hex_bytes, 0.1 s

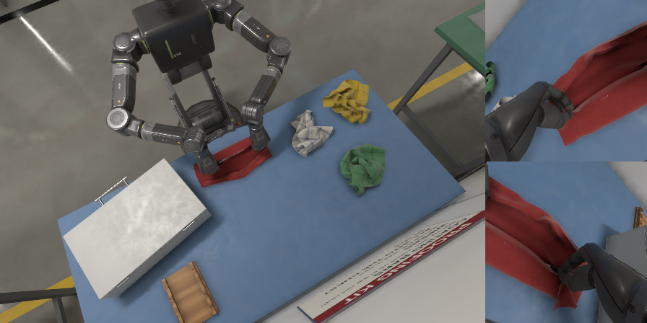R -211 1139 454, -16 94 30, 44 34 -83, 0, tips 16 42 123, 24 48 125, 7 48 125, -10 43 56, -22 42 51. L -17 1138 553, -16 94 30, -44 -34 83, 0, tips 17 -44 123, 25 -54 125, 6 -50 123, -10 -43 56, -22 -42 51. Base. Camera 2019, -6 92 38, 100 6 0

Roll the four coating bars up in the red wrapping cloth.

800800800800800800FF5800800800800800800800800800800800800800800800800800800800800800FFF800800800800800800800800800800800800800800800800800800
